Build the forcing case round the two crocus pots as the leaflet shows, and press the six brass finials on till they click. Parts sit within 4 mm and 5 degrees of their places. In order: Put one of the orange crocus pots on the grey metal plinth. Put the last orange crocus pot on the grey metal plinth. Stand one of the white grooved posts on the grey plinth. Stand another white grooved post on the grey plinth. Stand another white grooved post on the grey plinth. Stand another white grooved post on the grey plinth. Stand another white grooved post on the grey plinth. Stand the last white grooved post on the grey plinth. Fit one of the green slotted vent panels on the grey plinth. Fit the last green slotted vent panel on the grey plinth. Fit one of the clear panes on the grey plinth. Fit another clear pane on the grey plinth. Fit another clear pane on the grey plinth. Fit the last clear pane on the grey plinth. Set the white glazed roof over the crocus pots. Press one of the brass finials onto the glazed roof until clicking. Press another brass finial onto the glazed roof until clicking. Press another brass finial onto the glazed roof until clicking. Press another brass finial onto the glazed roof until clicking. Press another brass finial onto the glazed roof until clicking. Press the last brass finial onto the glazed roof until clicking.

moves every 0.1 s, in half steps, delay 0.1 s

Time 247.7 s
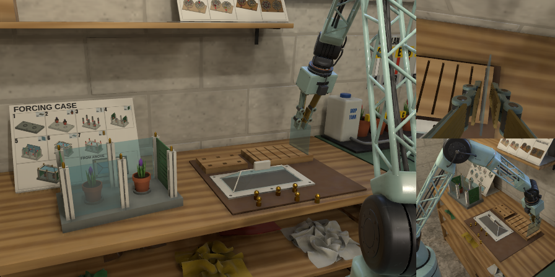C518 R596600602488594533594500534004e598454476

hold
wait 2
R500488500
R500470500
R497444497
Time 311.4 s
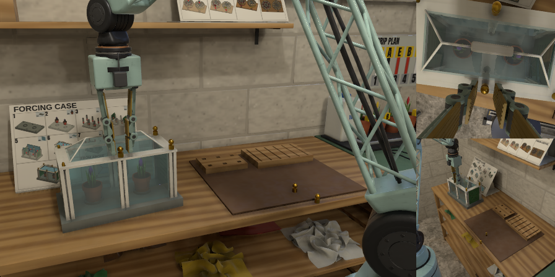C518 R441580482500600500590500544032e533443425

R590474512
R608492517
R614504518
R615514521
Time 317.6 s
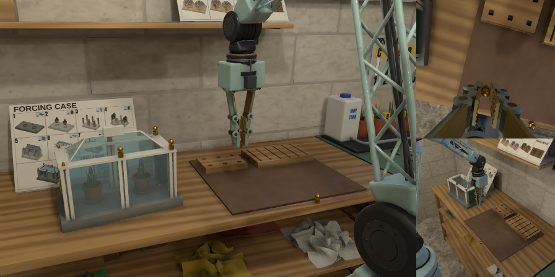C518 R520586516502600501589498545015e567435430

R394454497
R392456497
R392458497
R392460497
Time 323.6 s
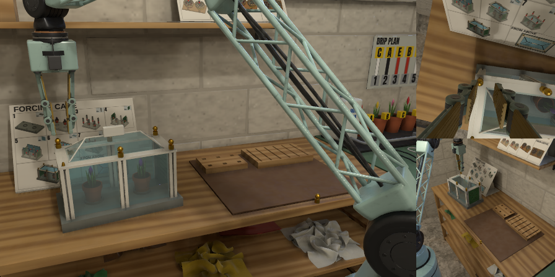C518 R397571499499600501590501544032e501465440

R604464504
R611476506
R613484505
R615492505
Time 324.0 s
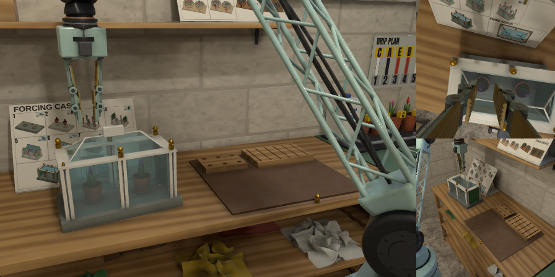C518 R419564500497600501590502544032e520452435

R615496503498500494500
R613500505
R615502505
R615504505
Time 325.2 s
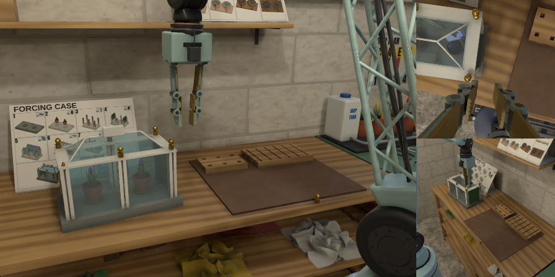C518 R490569502498600500590502544032e563434421

R610528502
R610530502
R610532502
R610534502
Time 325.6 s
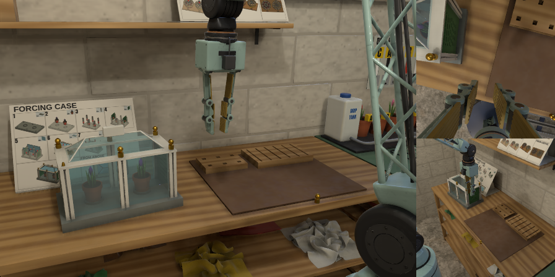C518 R513575502498600500590502544032e573432416

R610536500
R608538503
R608538501500500494500
R608542501
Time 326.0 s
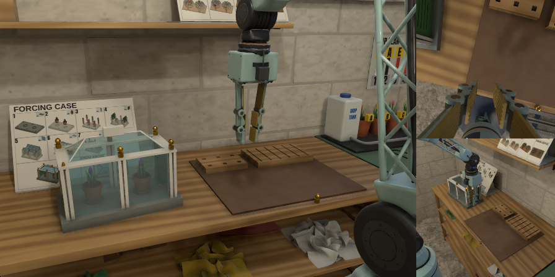C518 R535582502497600500590502544032e579431414

R606544501
R606546501
R606548501
R604552502
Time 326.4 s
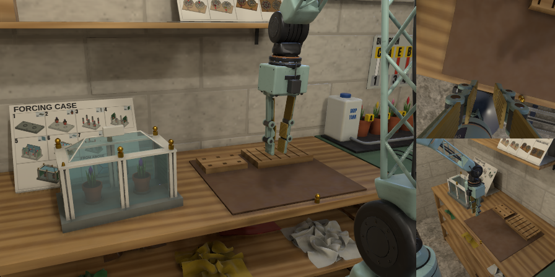C518 R557592502497600499590503544032e584431416

R600556503
R596562502
R589568501
R575574501
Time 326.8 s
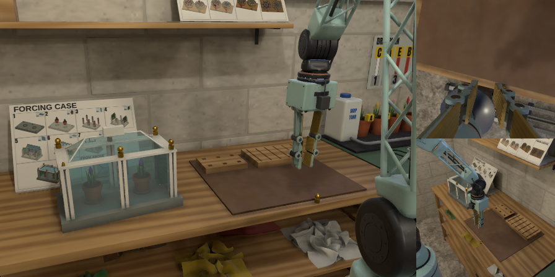C518 R577604502497600499590503544032e588432425

R557574504
R532560502
R513540501
R502520499
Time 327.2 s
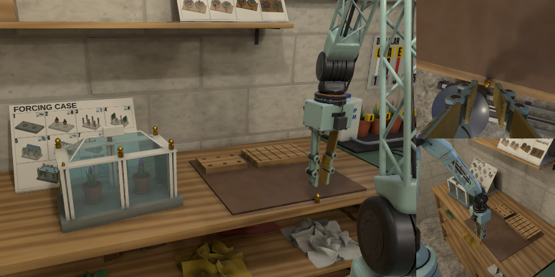C518 R587617502498600499590502544032e590436437

hold
hold
hold
hold
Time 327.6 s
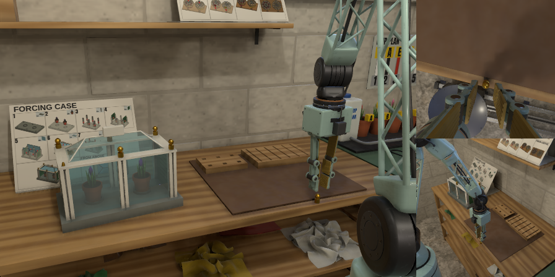C518 R587619502500600500590500544032e589436437

R501510502
R501520502
R499536502
R500544500
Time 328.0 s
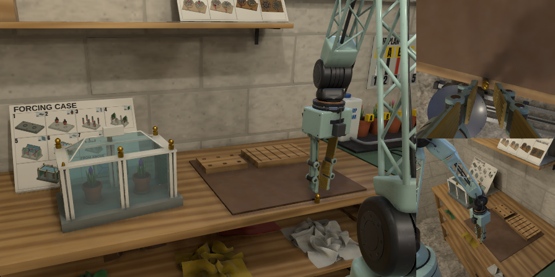C518 R587622503500600500590500544032e589437442

R500542500
R500528500
R500512500
hold
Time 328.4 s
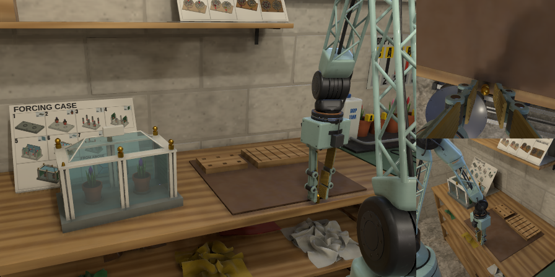C518 R587629503500600500590500544032e589440449

hold
R500500500502500499468
hold
hold
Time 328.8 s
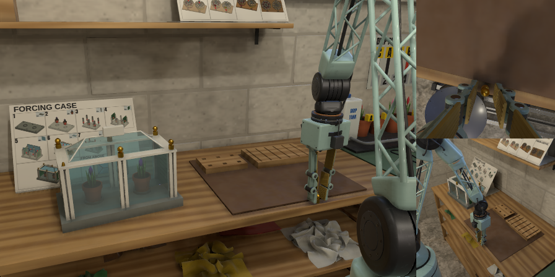C518 R587629503500600500590500544032e589440448

hold
hold
hold
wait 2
R498488501
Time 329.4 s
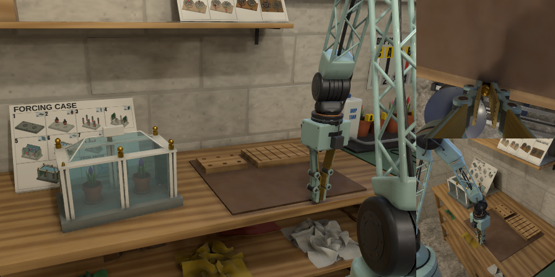C518 R587629503500600501590499544015e589440448

R496472499
R480450495
R459436492
R430432485
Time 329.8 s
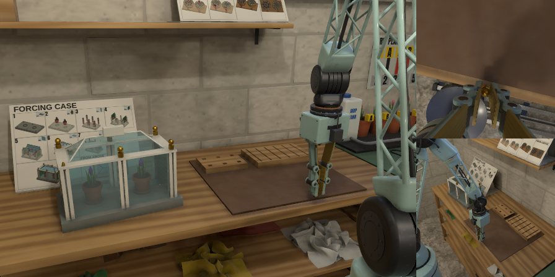C518 R583620502501600501590499544015e587436437

R412440480
R399452477
R394458476
R391462477
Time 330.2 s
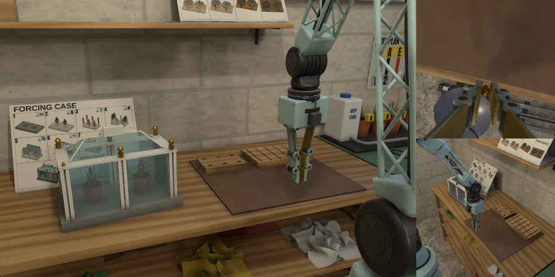C518 R564609498503600502590496544015e581433424

R390466475
R390470473
R390472473
R390472473
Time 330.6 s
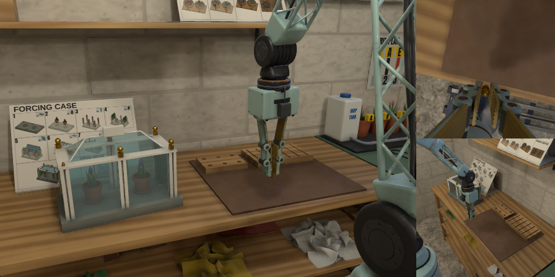C518 R541602492503600502590496544015e575432418

R389472471
R389474471
R387474472
R388474474
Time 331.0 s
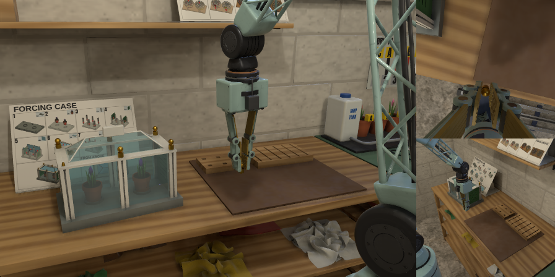C518 R519596487503600502590496544015e570432415

R389474471
R389474471
R389474471
R390474473495498505500
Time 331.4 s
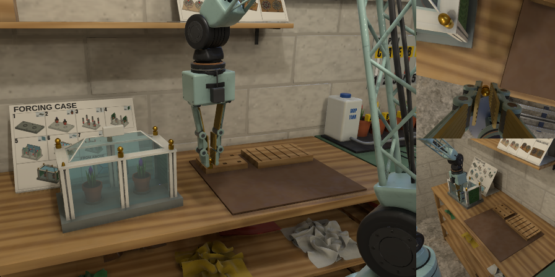C518 R496590481503600502590497544015e562433415

R388476476
R388474476
R388474476
R387474478
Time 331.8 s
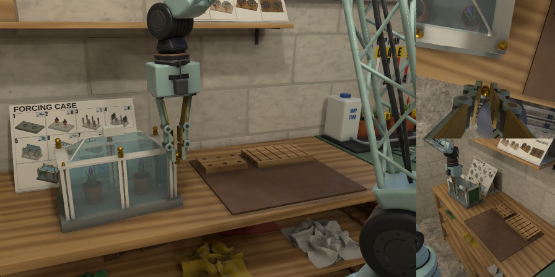C518 R473584476502600501589498545015e552436417

R387476478
R385476481
R387474480
R386476482
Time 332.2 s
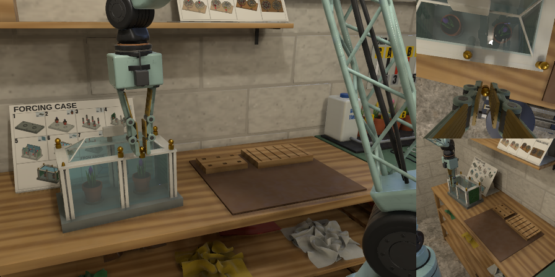C518 R450578472502600501589498545015e539440418

R386478482
R386482482499500504500
R384484483
R384490483
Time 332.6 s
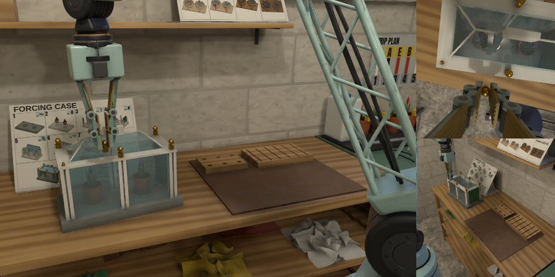C518 R427573468502600500590498544015e524446420

R388498484
R408514487
R431526491
R462532498
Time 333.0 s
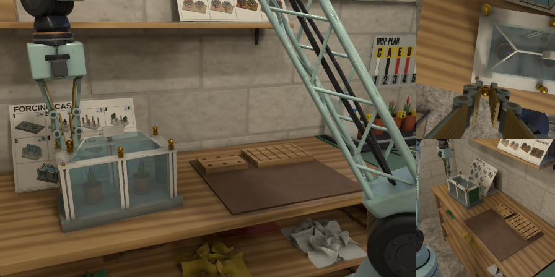C518 R408575465502600500589498545015e510454422

R484530500
R496520499
hold
hold
